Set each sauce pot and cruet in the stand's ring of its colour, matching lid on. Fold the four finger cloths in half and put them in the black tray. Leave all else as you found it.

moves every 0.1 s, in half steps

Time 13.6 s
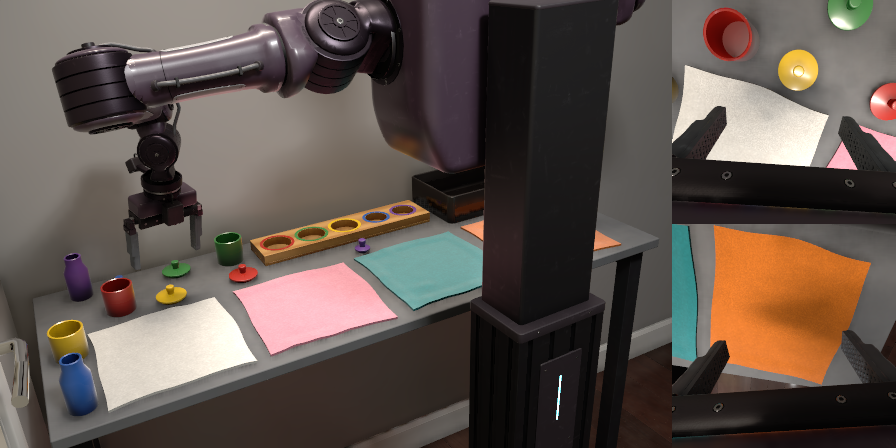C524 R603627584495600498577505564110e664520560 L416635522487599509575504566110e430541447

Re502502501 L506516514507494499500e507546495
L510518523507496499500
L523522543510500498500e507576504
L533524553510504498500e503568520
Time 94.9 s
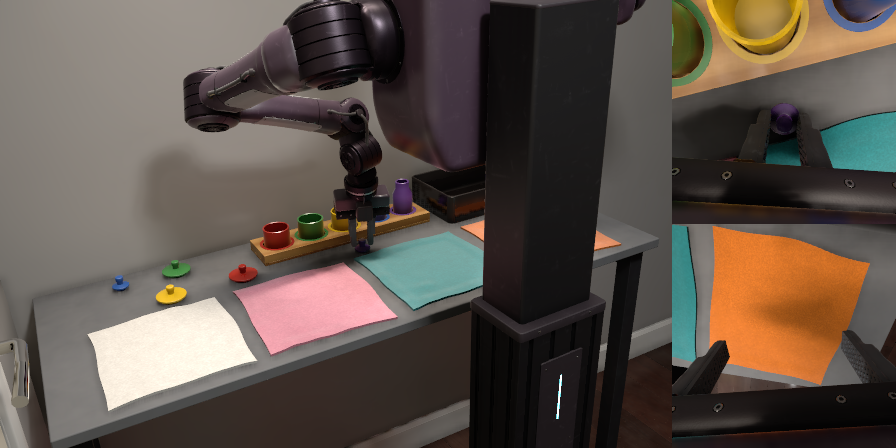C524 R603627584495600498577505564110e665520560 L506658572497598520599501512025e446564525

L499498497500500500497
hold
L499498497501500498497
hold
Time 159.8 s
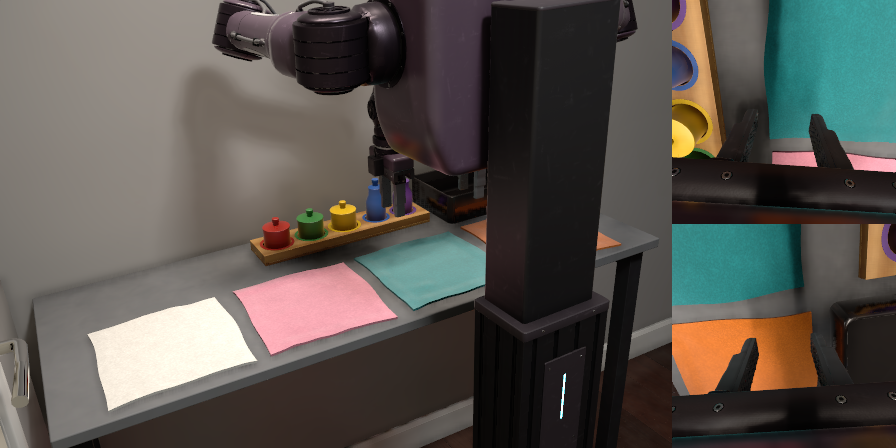C524 R568637584501600500462500593050e638552593 L524638566501600500538499408050e462538542

B484468500
L510496498 B480458500
B477452500
B475448500
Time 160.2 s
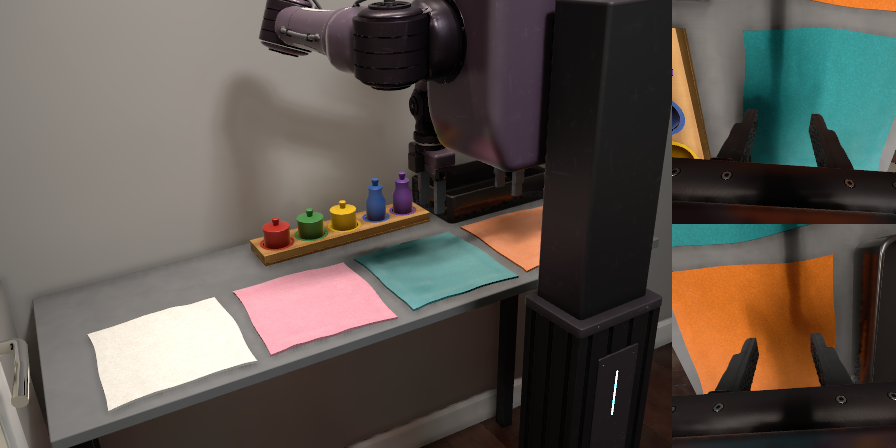C524 R590637584500600500462500593050e657552593 L547637567500600500538500407050e481538543

B475447500
B476449500
B477453500
B480459500
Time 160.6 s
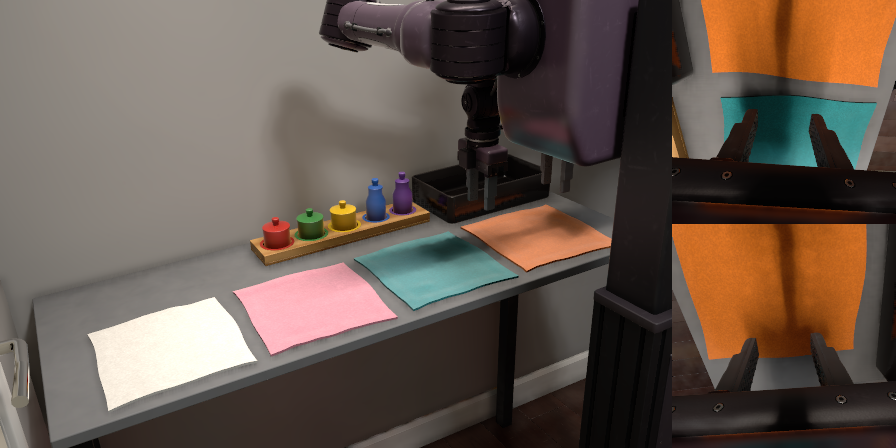C524 R615637585500600500462500593050e682552594 L572637567500600500538500407050e506538543

B484467500
B489476500
B494487500
hold
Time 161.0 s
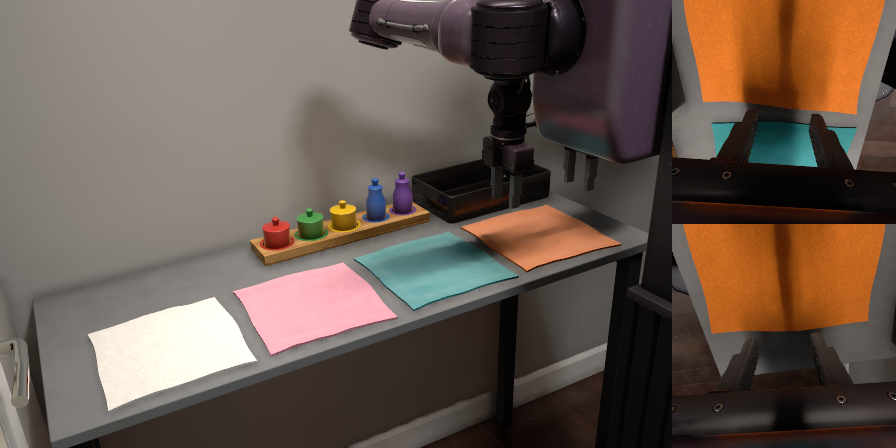C524 R625637585500600500462500593050e694552594 L582637568500600500538500407050e518538543

hold
hold
hold
hold
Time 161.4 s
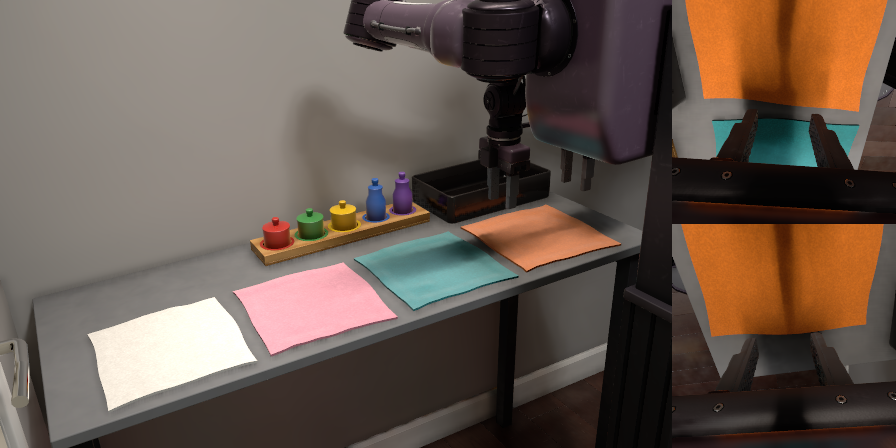C524 R623637585500600500462500593050e694552594 L580637568501600500538499408050e518538544

hold
hold
hold
hold
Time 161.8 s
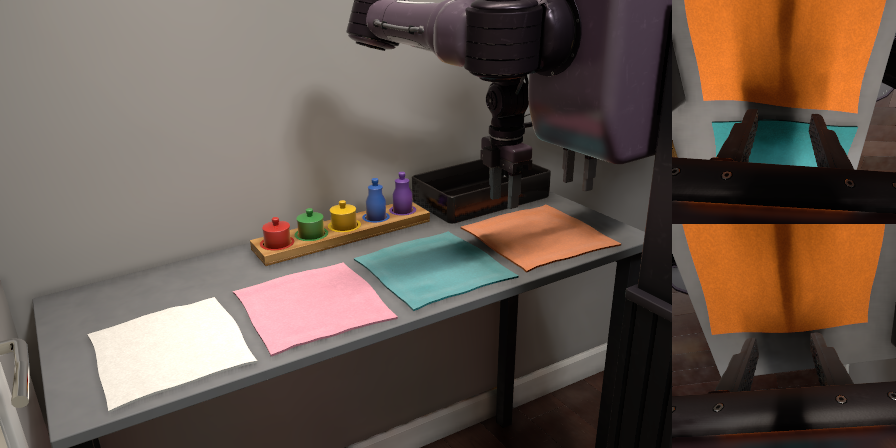C524 R624637585500600500462500593050e694552594 L581637568500600500538500407050e518538544

R499498497
R501502498 L501502498
R499506497 L501506498
R499516497e493494505 L499516497
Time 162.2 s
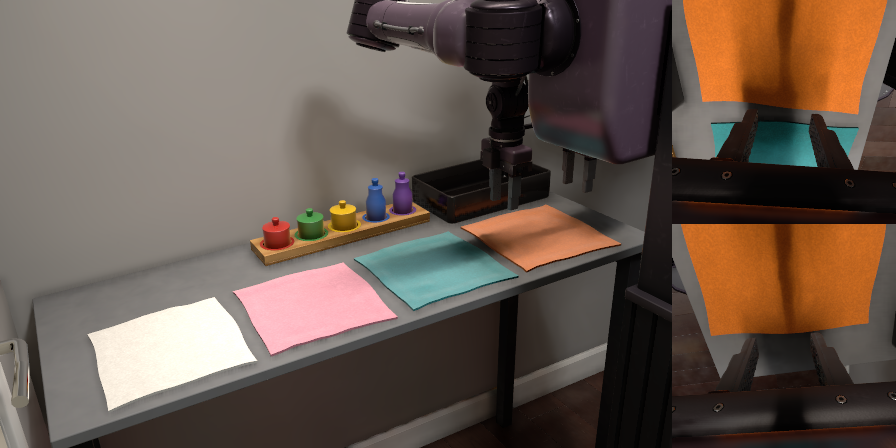C524 R624639585500600500462500593050e694552594 L581638568500600500538499407050e518539544

R496528498e489492508 L497528496
R496538500500498500500e487500507 L497538496500498500500
R496544498 L497546496
R498548499 L497548496502498501500
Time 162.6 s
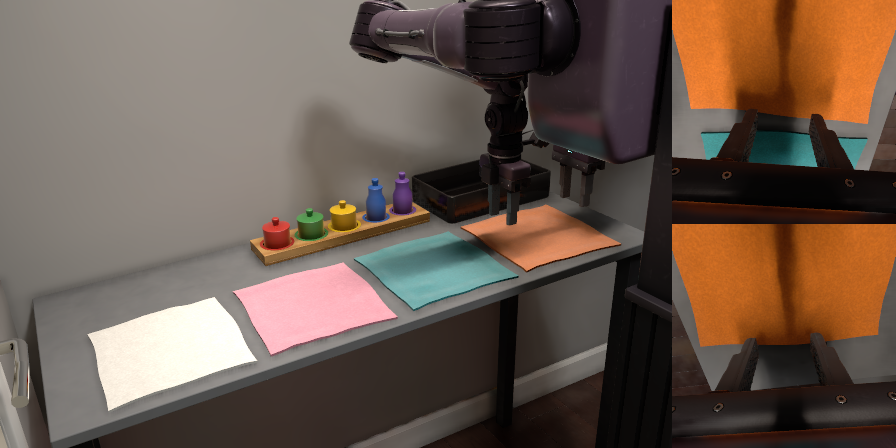C524 R624646585500600499462501592050e692553595 L581646567500600499539499408050e519543544

R498548499502498501500 L499548497
R496546498 L499546497
R496540498 L499540497
R496530498500498500500 L497532496
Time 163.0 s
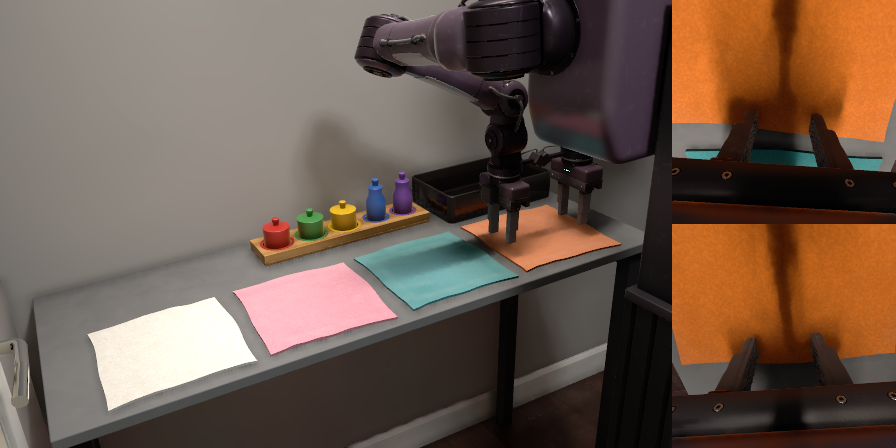C524 R623658586500600500461500592050e690557595 L580658567500600500539500408050e521550545

R498520499 L499520497501498498500
R498510499 L499510497
hold
hold
hold
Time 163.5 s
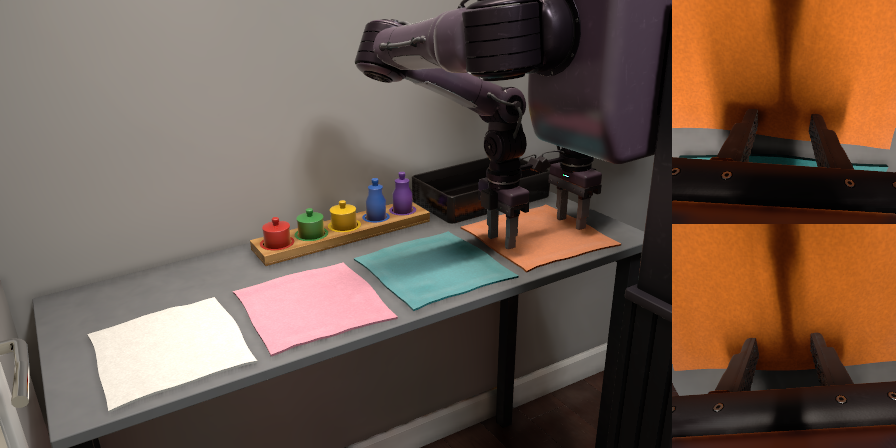C524 R623660586500600500460500592050e689559595 L580660567500600500540500408050e521552544

hold
R499500497 L499500497
R499502497
R499504497 L499500497
R499504497 L499500497
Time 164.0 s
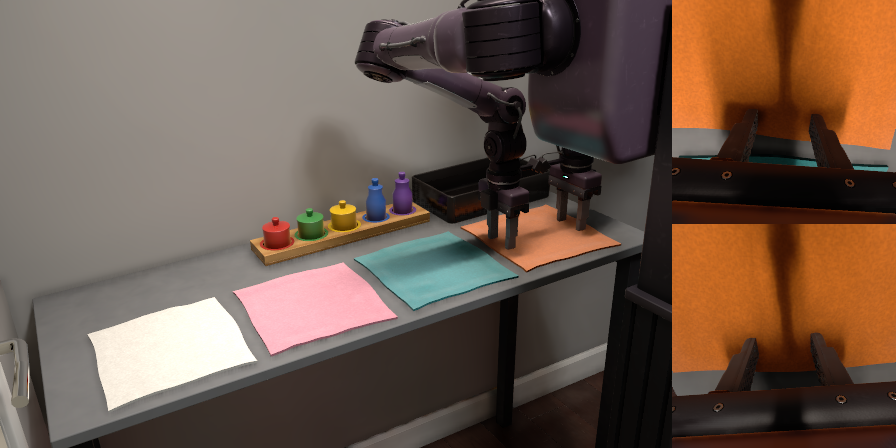C524 R623661586500600500460500592050e689559595 L580660567500600500540500408050e521552544

R499504497 L499502497
R499502497
R499502497
R499504497
L501500498
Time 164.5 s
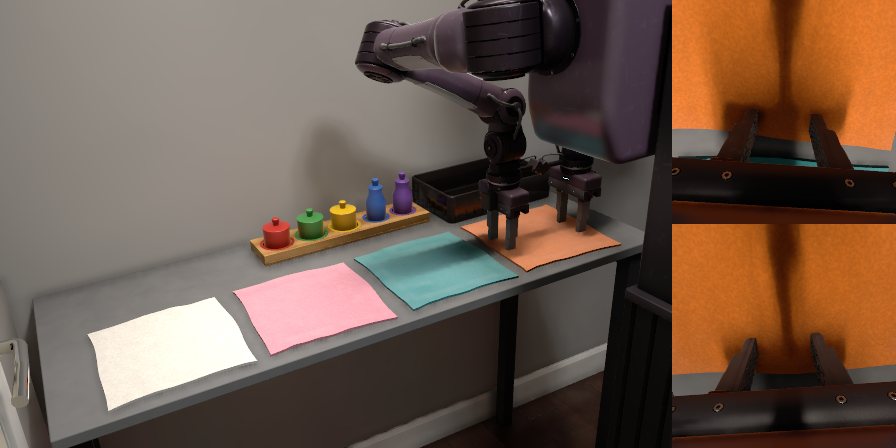C524 R623661586500600500460500592050e689559595 L580660567500600500540500408050e521552544

hold
L499500497
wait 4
L498500499
L498502499
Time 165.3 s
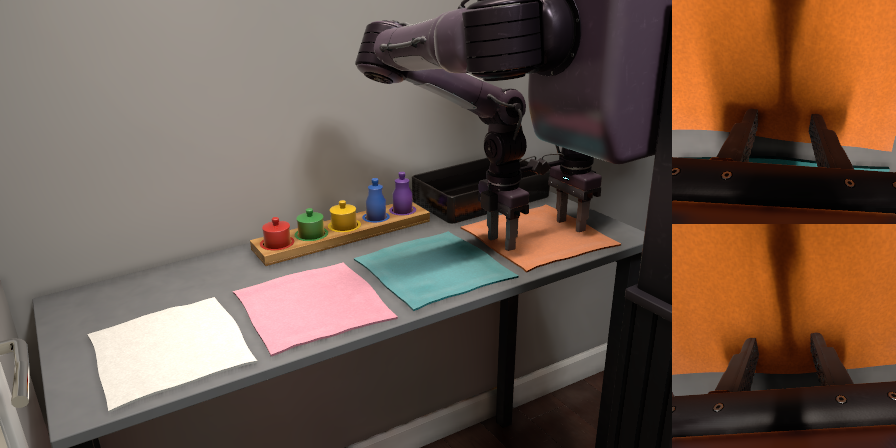C524 R623661586500600500460500592050e689559595 L580661567500600500540500408050e522552544

R499504497 L499502497
hold
L499500497
L499502497
hold
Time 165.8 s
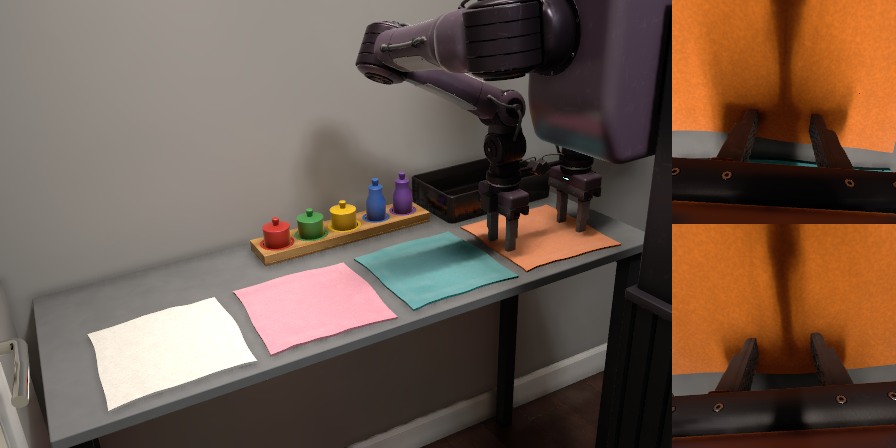C524 R623661586500600500460500592050e689559595 L580661567500600500540500408050e522553544

hold
L499502497
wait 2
R499504497500500500495 L499502497500500500495
hold
L499500497
R499502497
R501502498500500500495 L499502497
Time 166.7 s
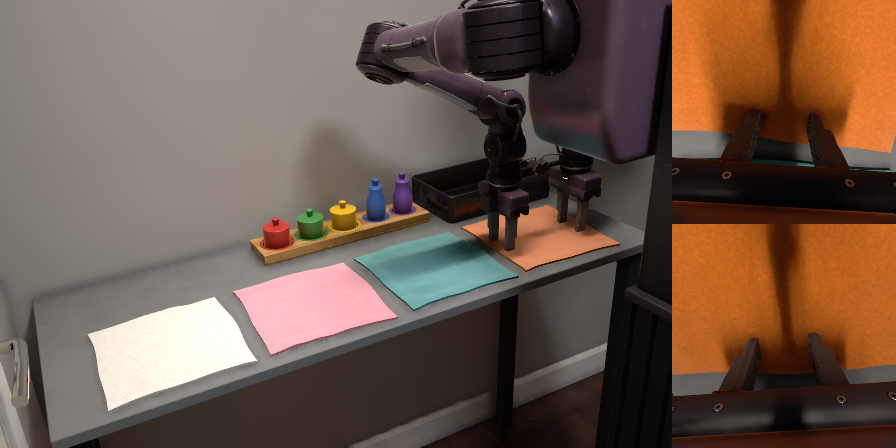C524 R623661586500600500460500592042e689559595 L580661567500600500540500408045e522553544

L499502497500500500495
R502504496500500500495
L499502497500500500495
R501504498501500498495
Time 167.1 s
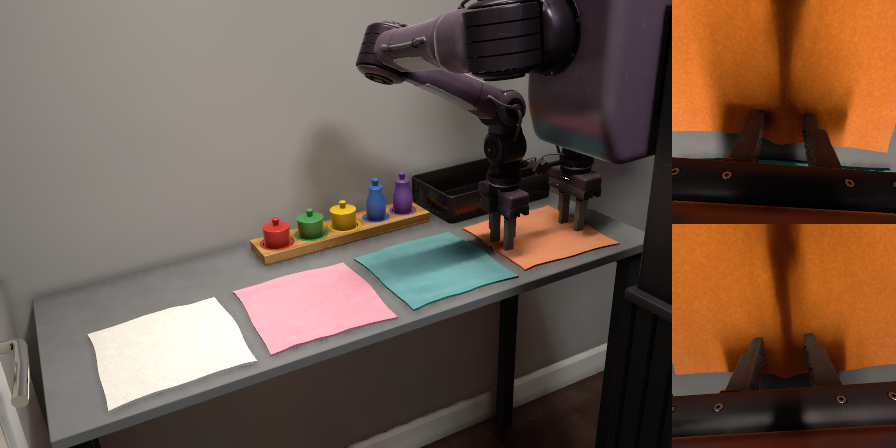C524 R623661586500600500460500592033e689559595 L580661567500600500540500408036e522553544

L499502497500500500495
R501502498500500500495
L499502497500500500495
R501504498500500500495
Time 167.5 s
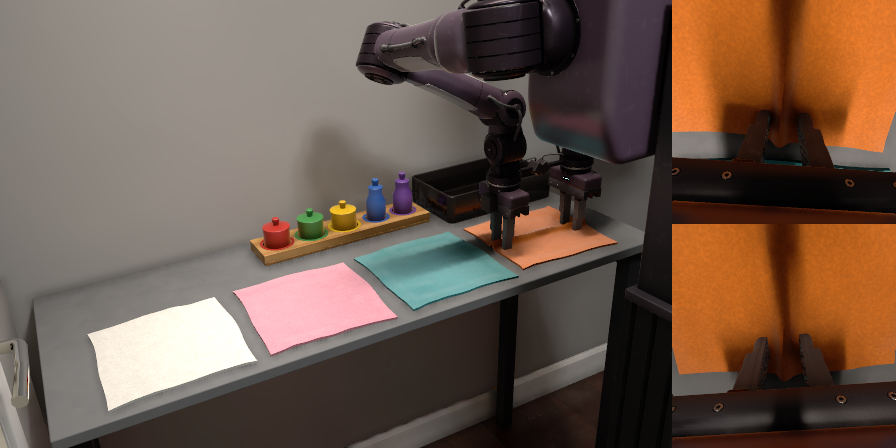C524 R623661586500600500460500592029e689559595 L580661567500600500540500408027e522553544

L499502497500500500495
R501502498500500500495
L498502499500500500495
R501504498501500498495
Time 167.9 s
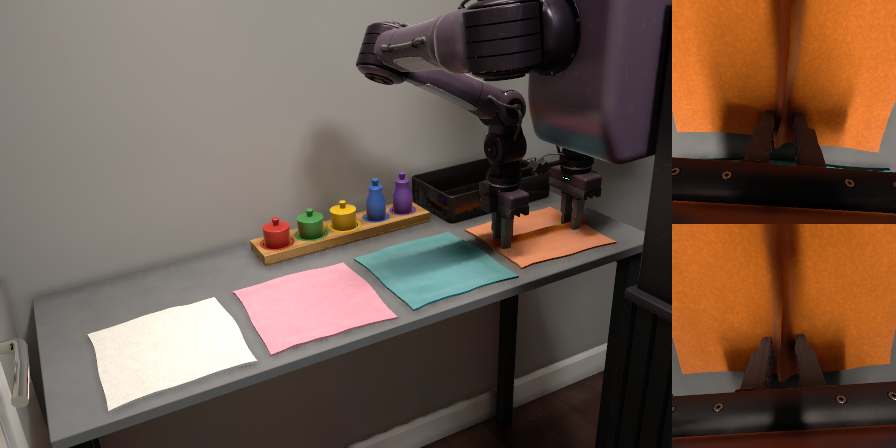C524 R623661586499600500460500592016e689559595 L580661567500600500540500408018e522553544

L499502497502500501495
R501504498498500499495
L499502497500500500496
R501504498500500500496
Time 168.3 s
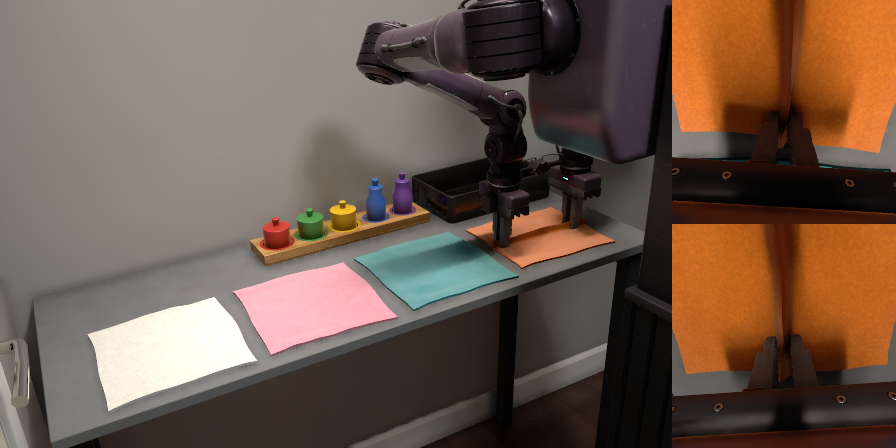C524 R623661586500600500460500592008e689559595 L580661567500600500540500408010e522553544

L499502497500500500497
R502504496501500498497
L500502496498500499497
R501502498
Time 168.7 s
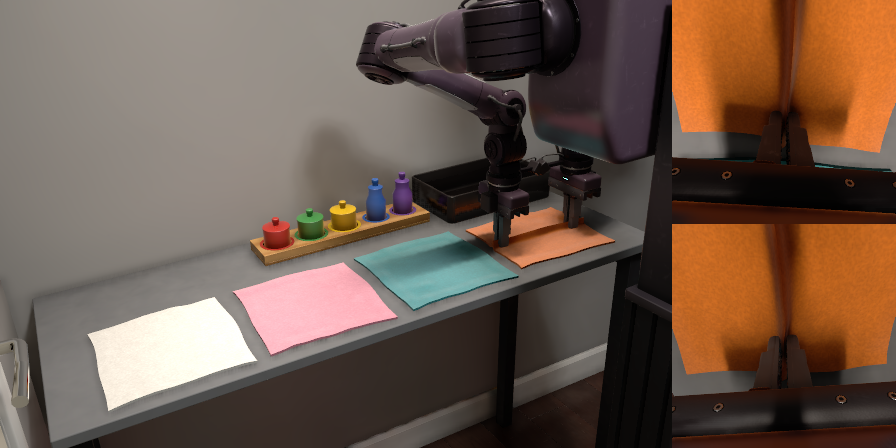C524 R623661586500600500460500592005e689559595 L580661568500600500540500408004e522553544

L500504496500500500500
R501504498
L500502496
L500502496500500500504
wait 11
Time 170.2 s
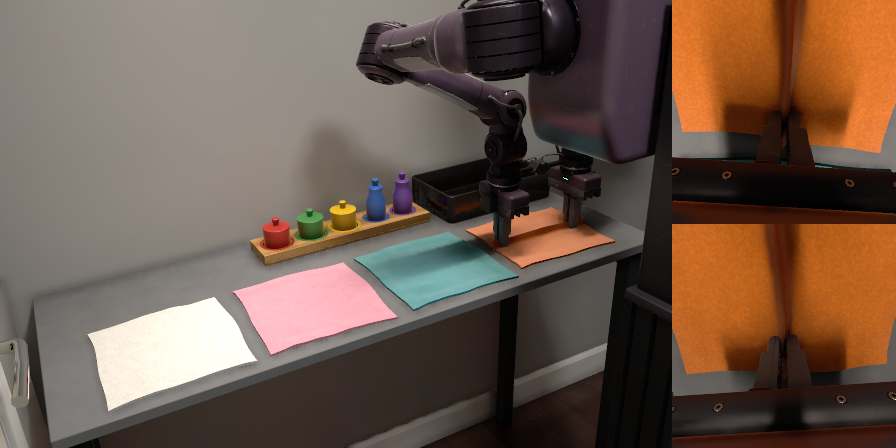C524 R623661586500600500460500592005e689559595 L580661568500600501540501408005e522553544

R501498498 L500496496
R501490498 L500488496
R501478498 L500478496498500499500
R501464498 L499466497
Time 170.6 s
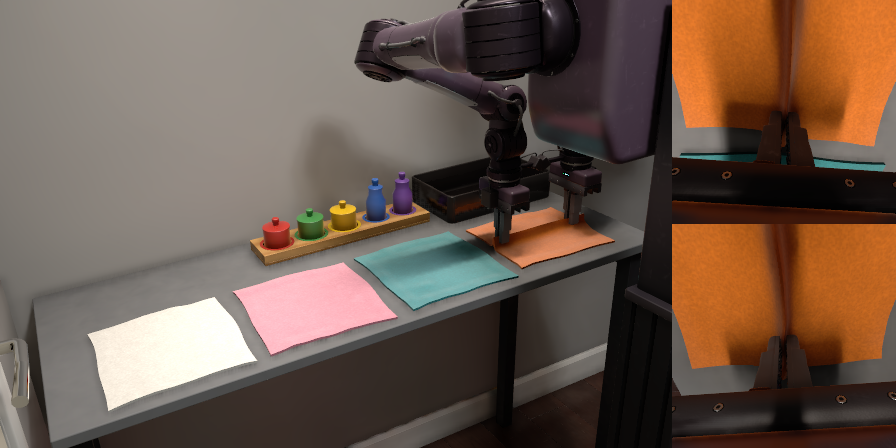C524 R623658586500600500460500592005e689559595 L580658567500600500540500408005e521552544

R501454498500500500500 L499456497
R499450497 L499450497
R499448497 L499448497
R501448498 L497450496
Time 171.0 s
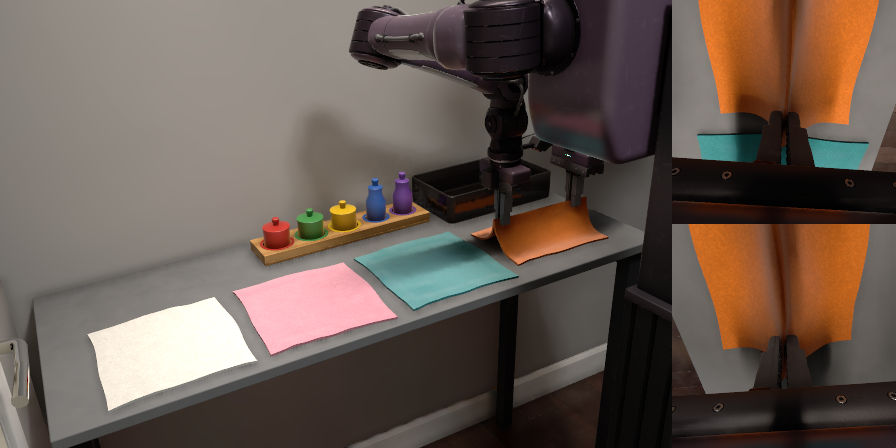C524 R623649586500600500460500592005e692554595 L581648567500600500540500408005e519546544

R501448498e504468506 L499450497
R501448498e498462508 L499450497
R500448500e498458508 L498450499e497466501
R499448502502500501500e500458504 L497450501e496464500
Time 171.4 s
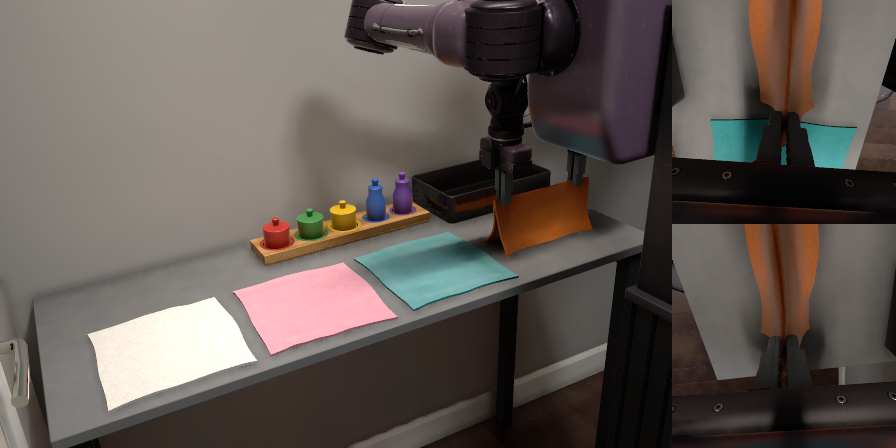C524 R623636586499600500460499592005e692547596 L581636567500600500540500408005e517540543

R498448508504500502500e501458503 L497450505504500502500e500456500
R496450512506500501500e499460502 L495452511505500503500e509442500
R494452517508500502500e500462500 L494452515507500504500e512438499
R491454522510498503500e501462498 L493454519509500505500e511444497
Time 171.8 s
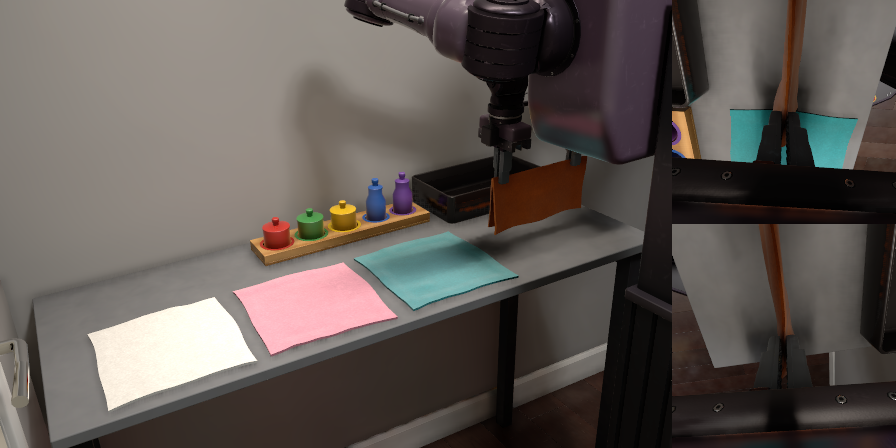C524 R622625590497600505460494592005e693538596 L580625571498600504540505409005e518528543

R492458529512498504500e502462496 L492458525509500505500e511456497
R489464535511500505500e503466495 L488462532511500505500
R488470541511500505500e503470495 L487468538512500506500
R488474545513498505500e502476496 L488472541512498506500
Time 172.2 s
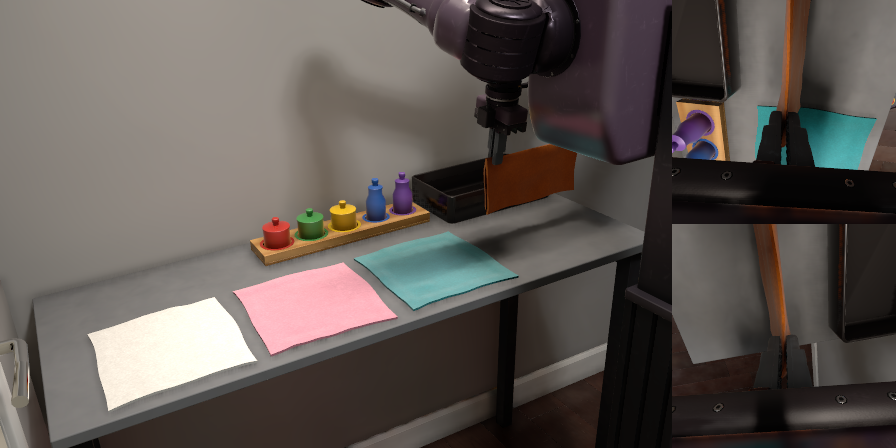C524 R620617599494599513460485590004e694530595 L577618579494599512540514409005e520520542

R487478547513498505500e504484497 L489476544512498506500
R489482548513498505500e504492497 L488480545512498506500
R489486548512498504500e503496499 L488484545513498505500
R487488547511498505500e498496499 L487488547513498505500
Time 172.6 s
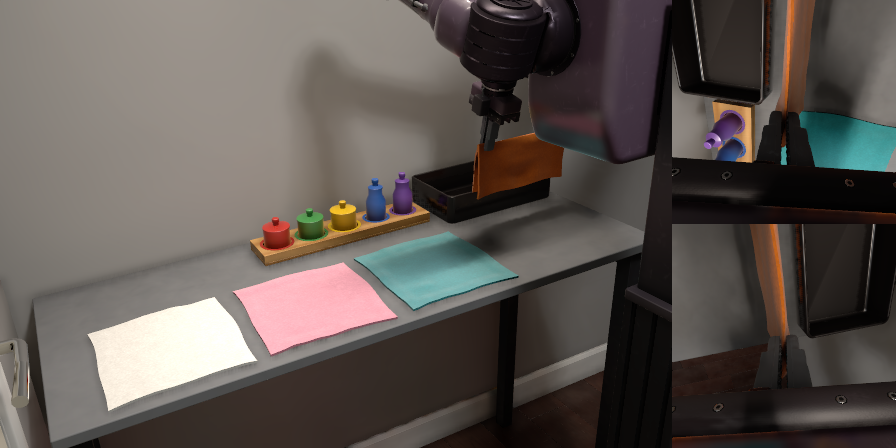C524 R617614610490597521459476588004e695527594 L575614590490597521541523412005e523517542

R486490545511498505500 L487492543511496505500
R490492537512498504500 L491494536509496505500
R493496526508498502500 L494496524507498504500
R495498513504498502500 L495498513505500503500
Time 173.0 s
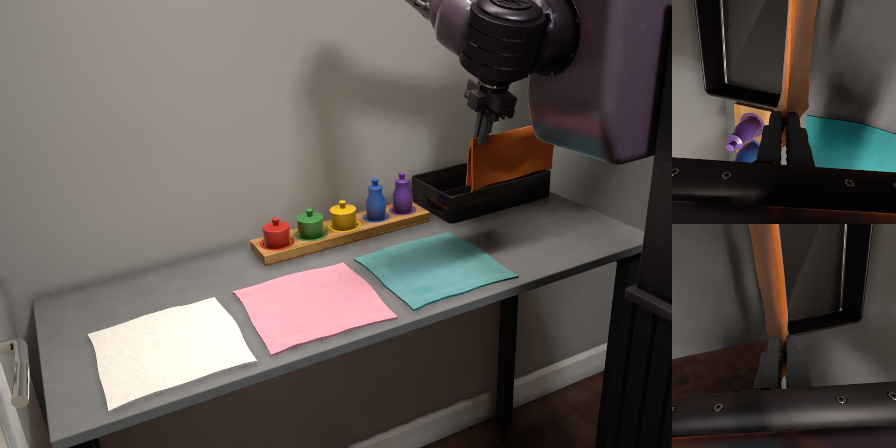C524 R615613617487595527458470586004e695527594 L574613597487596526542529414005e525517544

R498498504
R498498499502500501500
hold
hold
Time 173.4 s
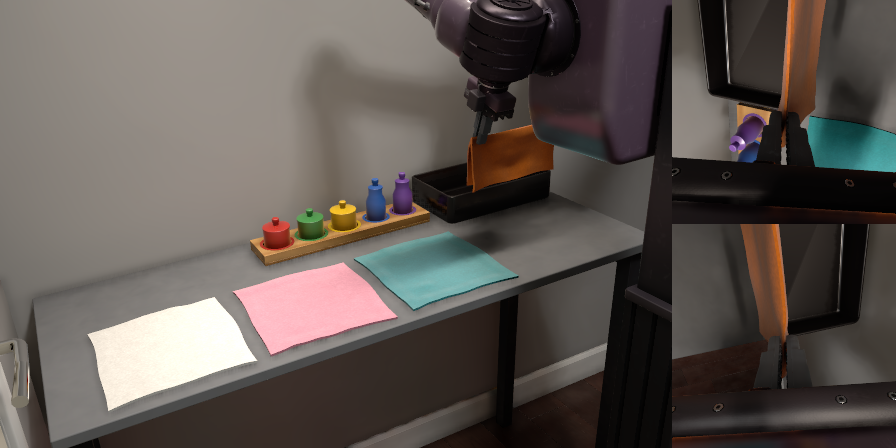C524 R615613618486595527458469586004e695527594 L573613598486595527541530414005e525517544

hold
hold
hold
hold
